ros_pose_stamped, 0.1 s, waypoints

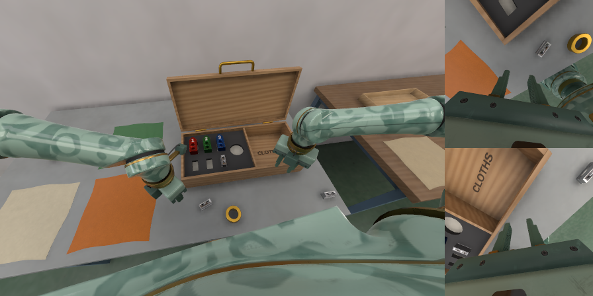R 312 -292 127, 0 1 -100, -74 -68 -1, 33. L 307 88 137, 0 0 -100, -82 -58 0, 39. Base. Head -14 54. Camera 120 -18 593, 56 -14 -81, -25 -97 0
right_pose: {position: {x: 0.3119, y: -0.2923, z: 0.1266}, orientation: {x: -0.916, y: 0.402, z: 0.001, w: 0.004}}
right_gripper: {position: 0.0325}
left_pose: {position: {x: 0.3067, y: 0.0878, z: 0.1374}, orientation: {x: 0.888, y: -0.460, z: 0.000, w: 0.000}}
left_gripper: {position: 0.0389}
base: {forward: 0.0000, left: 0.0000, turn_left: 0.000}
head: {pan: -0.251, tilt: 0.950}

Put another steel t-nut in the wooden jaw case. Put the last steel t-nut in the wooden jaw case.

right_pose: {position: {x: 0.2936, y: -0.3248, z: 0.1252}, orientation: {x: -0.885, y: 0.465, z: 0.001, w: 0.004}}
left_pose: {position: {x: 0.3011, y: 0.0686, z: 0.1271}, orientation: {x: 0.884, y: -0.468, z: 0.001, w: 0.001}}
left_gripper: {position: 0.0359}
base: {forward: 0.0002, left: 0.0000, turn_left: 0.000}
head: {pan: -0.236, tilt: 0.946}
